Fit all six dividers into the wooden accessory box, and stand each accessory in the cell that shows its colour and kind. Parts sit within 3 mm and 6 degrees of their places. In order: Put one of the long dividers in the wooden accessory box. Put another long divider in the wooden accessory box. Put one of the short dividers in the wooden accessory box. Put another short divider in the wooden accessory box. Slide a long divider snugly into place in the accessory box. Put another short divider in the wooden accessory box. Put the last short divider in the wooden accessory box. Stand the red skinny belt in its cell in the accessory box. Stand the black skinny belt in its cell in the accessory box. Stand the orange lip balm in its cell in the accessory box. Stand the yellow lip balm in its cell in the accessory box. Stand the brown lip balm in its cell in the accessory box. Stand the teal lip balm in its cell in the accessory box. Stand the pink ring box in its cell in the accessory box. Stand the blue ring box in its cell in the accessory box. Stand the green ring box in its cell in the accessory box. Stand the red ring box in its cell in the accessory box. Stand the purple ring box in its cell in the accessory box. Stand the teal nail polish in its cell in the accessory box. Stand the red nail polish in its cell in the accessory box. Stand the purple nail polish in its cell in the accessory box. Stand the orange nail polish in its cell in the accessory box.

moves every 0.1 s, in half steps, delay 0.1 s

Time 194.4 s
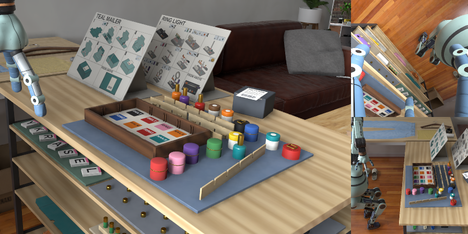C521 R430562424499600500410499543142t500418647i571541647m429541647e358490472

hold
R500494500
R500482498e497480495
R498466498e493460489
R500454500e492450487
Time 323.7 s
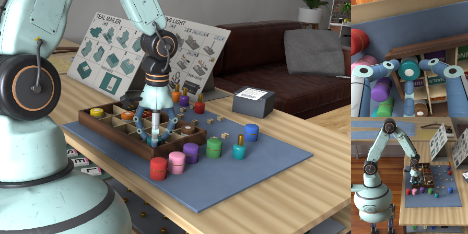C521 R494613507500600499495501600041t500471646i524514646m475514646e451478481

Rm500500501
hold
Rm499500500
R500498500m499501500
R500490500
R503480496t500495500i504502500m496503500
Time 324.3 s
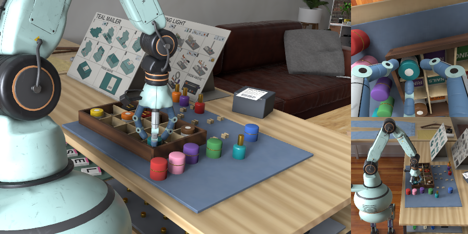C521 R493612507500600499495501600043t500470646i526515646m474515646e451478481

R515470482
R529464464500502500500
R547474442500504500500
R557492427502504500500
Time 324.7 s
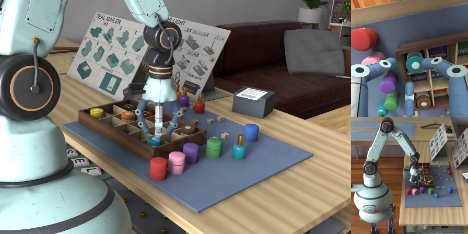C521 R497606503500600499495501600052t500466646i529517646m471517646e449475476

R554508433
R541518449500502500500
R522522471
R510518485
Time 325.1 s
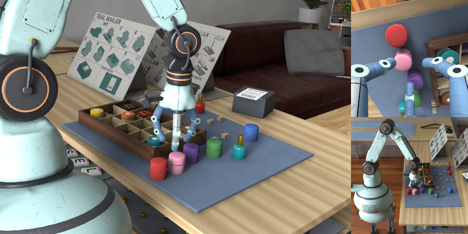C521 R507607490499600501497499600053t500465646i530517646m470517646e457475472

R503510494
hold
R500502502500502500500
hold
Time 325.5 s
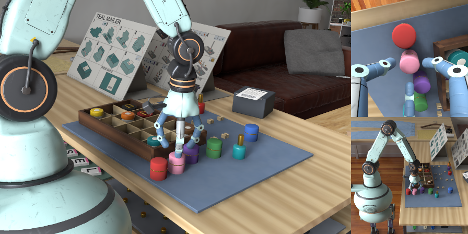C521 R509609488499600500498500600053t500465646i530517646m470517646e459476473

R500500500500500500500
hold
R500502500
R500510500
R498518500t500505500i495497500m504497500
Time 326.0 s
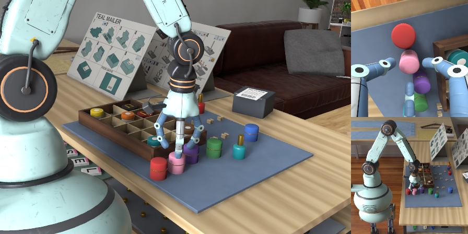C521 R509610488499600500498500600053t500465646i530517646m470517646e460476473

R498520500t500501500i499499500m501499500
R500516500t500507499i491495498m509495498
R500510500t500504500i496498500m504498500
R500506500
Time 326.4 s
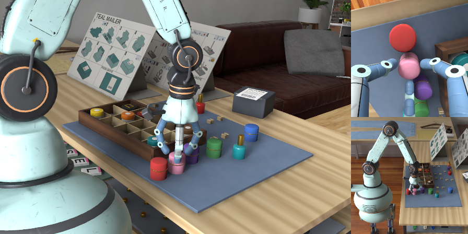C521 R508614488499600500498500600041t500470646i524514646m475514646e462478474

Rt500503501i498499501m502499501
Rt500500501i499500500m500499500
Rt500507498i491495497m509495497
Rt500513494i483490492m517490492
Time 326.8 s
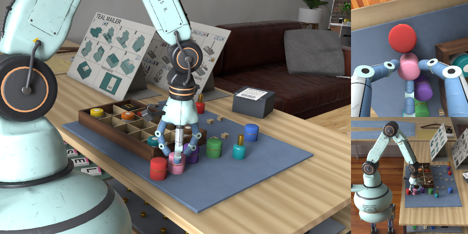C521 R508614488499600500498500600038t500473647i523513646m477513646e463478475

Rt500516493i480489490m520489490
Rt500514494i482490491m518489491
R500498500
R500490500
R500480500m518490491
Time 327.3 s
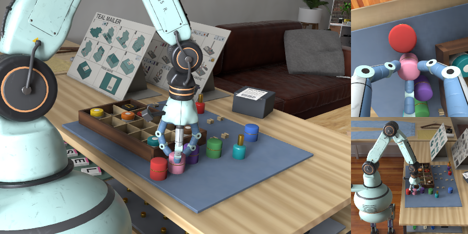C521 R508614488499600500498500600033t500475646i520512646m478512646e463478475

R500458500
R499438508
R490440541500504500500
R483458576500510500500
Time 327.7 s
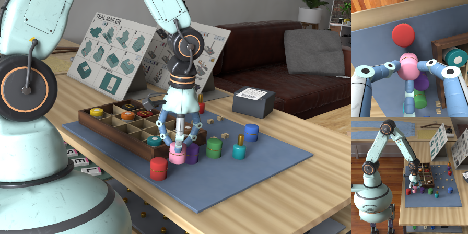C521 R509605488500600501498499600033t500475646i520512646m478512646e456475471

R480474596500514500500
R480484602500516500500
R480490602500516500500
R479496604502514502500
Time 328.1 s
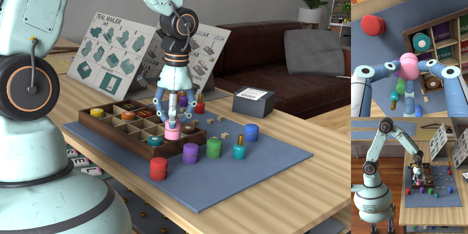C521 R505599507500600500508500600033t500475646i520512646m478512646e450475475

R479500604502514502500
R479502604502514500500
R480506602502514500500
R480510598502514500500
